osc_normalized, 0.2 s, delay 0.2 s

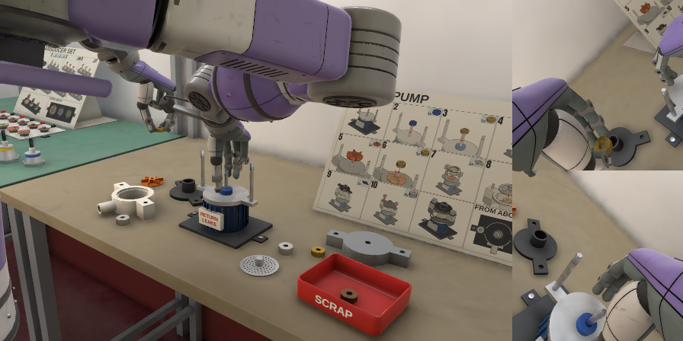R 469 2 107, 1 0 -100, 94 34 1, 62, tips 15 9 125, 23 86 125, 6 85 125, -10 40 66. L 459 176 185, 0 1 -100, -97 26 0, 14, tips 15 -33 124, 24 -62 125, 6 -60 125, -10 -43 56. Base. Camera -167 -525 416, 77 55 -33, 59 -81 3

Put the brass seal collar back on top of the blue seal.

[0.019, -0.214, 0.040, 0.000, -0.004, 0.008, -0.29, 0.000, 0.000, 0.000, 0.000, 0.000, 0.000, 0.000, 0.000, 0.000, 0.000, 0.000, 0.000, 0.014, -0.232, 0.000, -0.002, 0.000, -0.037, 1.00, 0.000, 0.000, 0.000, 0.000, 0.000, 0.000, 0.000, 0.000, 0.000, 0.000, 0.000, 0.000, 0.000, 0.000, 0.000]
